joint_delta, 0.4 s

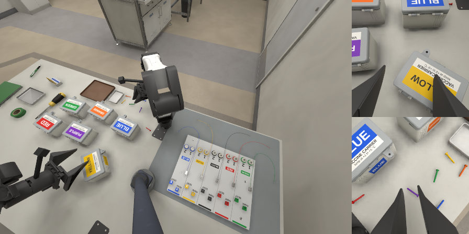R joints -46 -27 139 71 58 76, 241 -304 110, 36 40 -85, 83 -55 9, 23. L joints 27 -5 132 32 50 111, 270 37 108, -4 -70 -71, -98 18 -12, 75. Camera -130 -58 627, 22 -43 -88, -89 -46 0

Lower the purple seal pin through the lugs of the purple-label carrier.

R541618439512544363500
